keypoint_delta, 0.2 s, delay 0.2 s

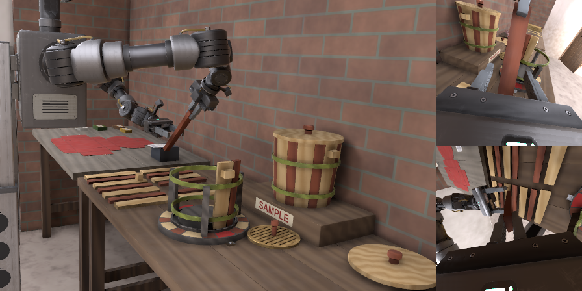R -88 196 1538, -47 76 44, 55 64 -53, 14. L -154 284 1603, 72 18 -68, -69 0 -73, 62. Base. Camera 1311, 1 20 98, 100 -6 0

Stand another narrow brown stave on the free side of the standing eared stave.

R497478476527522490504501494 L498496512505524508495543515
